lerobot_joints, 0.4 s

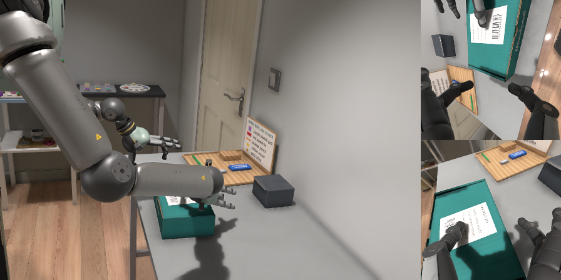R joints 28 18 -47 68 -48 -5 108, 531 53 92, 16 78 -61, 97 -24 -5, 97, tips 0 -58 145, 23 102 129, 0 57 146, -23 102 129. L joints -19 33 -41 127 39 -62 13, 395 184 151, 59 1 -81, -81 -1 -59, 60, tips 0 39 137, 23 -103 129, 0 -38 139, -23 -102 129. Torso joints 935. Base. Camera 252 -997 695, 25 90 -35, 97 -24 8
{"right_j1.pos": 27.6, "right_j2.pos": 18.2, "right_j3.pos": -46.9, "right_j4.pos": 67.6, "right_j5.pos": -47.7, "right_j6.pos": -5.1, "right_j7.pos": 108.0, "right_grip.pos": 77, "right_thumb_x.pos": 0.0, "right_thumb_y.pos": -57.7, "right_thumb_z.pos": 145.1, "right_index_x.pos": 23.0, "right_index_y.pos": 102.3, "right_index_z.pos": 128.9, "right_middle_x.pos": 0.0, "right_middle_y.pos": 57.4, "right_middle_z.pos": 146.5, "right_ring_x.pos": -23.0, "right_ring_y.pos": 102.3, "right_ring_z.pos": 128.9, "left_j1.pos": -18.7, "left_j2.pos": 33.3, "left_j3.pos": -40.6, "left_j4.pos": 127.2, "left_j5.pos": 39.0, "left_j6.pos": -62.2, "left_j7.pos": 13.4, "left_grip.pos": 47, "left_thumb_x.pos": 0.0, "left_thumb_y.pos": 39.3, "left_thumb_z.pos": 137.1, "left_index_x.pos": 23.0, "left_index_y.pos": -102.9, "left_index_z.pos": 128.7, "left_middle_x.pos": 0.0, "left_middle_y.pos": -37.9, "left_middle_z.pos": 138.7, "left_ring_x.pos": -23.0, "left_ring_y.pos": -102.1, "left_ring_z.pos": 129.3, "t1.pos": 934.5, "forward.pos": 0.0, "left.pos": 0.0, "turn_left.pos": 0.0}

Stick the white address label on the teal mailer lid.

{"right_j1.pos": 26.6, "right_j2.pos": 18.1, "right_j3.pos": -47.2, "right_j4.pos": 67.3, "right_j5.pos": -45.8, "right_j6.pos": -4.9, "right_j7.pos": 106.4, "right_grip.pos": 79, "right_thumb_x.pos": 0.0, "right_thumb_y.pos": -59.6, "right_thumb_z.pos": 144.9, "right_index_x.pos": 23.0, "right_index_y.pos": 102.1, "right_index_z.pos": 129.1, "right_middle_x.pos": 0.0, "right_middle_y.pos": 57.8, "right_middle_z.pos": 146.4, "right_ring_x.pos": -23.0, "right_ring_y.pos": 102.1, "right_ring_z.pos": 129.1, "left_j1.pos": -32.3, "left_j2.pos": 49.5, "left_j3.pos": -29.0, "left_j4.pos": 134.5, "left_j5.pos": 28.6, "left_j6.pos": -52.0, "left_j7.pos": 30.7, "left_grip.pos": 71, "left_thumb_x.pos": 0.0, "left_thumb_y.pos": 54.0, "left_thumb_z.pos": 145.0, "left_index_x.pos": 23.0, "left_index_y.pos": -103.0, "left_index_z.pos": 128.6, "left_middle_x.pos": 0.0, "left_middle_y.pos": -52.6, "left_middle_z.pos": 146.8, "left_ring_x.pos": -23.0, "left_ring_y.pos": -101.9, "left_ring_z.pos": 129.6, "t1.pos": 933.7, "forward.pos": 0.1, "left.pos": -0.1, "turn_left.pos": 0.0}
